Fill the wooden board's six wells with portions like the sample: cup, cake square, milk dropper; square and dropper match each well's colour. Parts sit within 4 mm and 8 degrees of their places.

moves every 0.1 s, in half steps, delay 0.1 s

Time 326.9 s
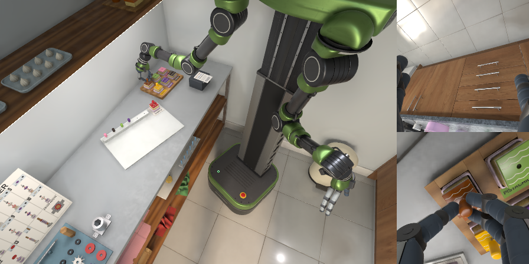C555 R400758547502600506585495552008t500487646i512513647m488512647e485694504 L634726321509590458583516553126t500575645i512426647m488426647e597707412

Rt500496500i500505500m500505500
Rt500496500m500505500
R502498498t500497500i500502500
hold
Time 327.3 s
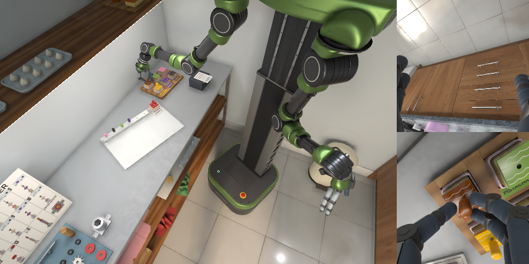C555 R400758547502600506585495552016t500483646i512517647m488516647e485694504 L634726321509590458583516553126t500575645i512426647m488426647e597707412

hold
hold
hold
Rm500499500
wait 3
R502474498
R501452492t500499500i500501500m500501500
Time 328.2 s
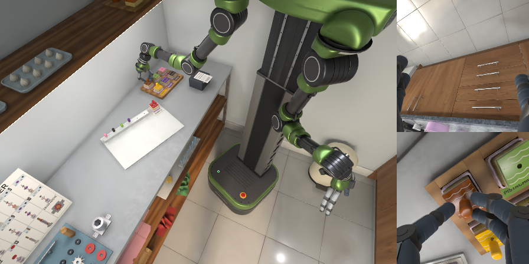C555 R400758547502600506585495552019t500482646i512518647m488517647e485694504 L634726321509590458583516553126t500575645i512426647m488426647e597707412

R495438462
R489442429t500499500
R481458395498500500500
R477476375
